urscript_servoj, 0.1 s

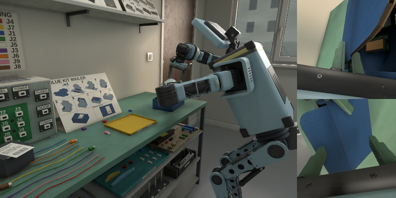R joints 132 8 -79 94 88 -100 -7, 489 31 226, 25 1 -97, 97 5 25, 84. L joints 103 56 -88 128 24 -30 -10, 525 86 124, 62 -69 -37, -52 -2 -85, 7. Torso joints 359. Base. Camera -158 1274 441, 56 -79 -26, -82 -58 0
servoj([2.2989, 0.1430, -1.3813, 1.6447, 1.5277, -1.7490, -0.1234]) # right
rq_move(59) # right
servoj([1.8021, 0.9781, -1.5339, 2.2344, 0.4189, -0.5203, -0.1776]) # left
rq_move(238) # left
set_torso([0.359])
set_base([0.000, 0.000, 0.0000])

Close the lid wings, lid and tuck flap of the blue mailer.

servoj([2.2571, 0.1457, -1.4115, 1.7053, 1.4919, -1.7127, -0.0683]) # right
servoj([1.7983, 0.9789, -1.5327, 2.2321, 0.4187, -0.5241, -0.1714]) # left
rq_move(243) # left
set_base([0.000, 0.000, 0.0002])
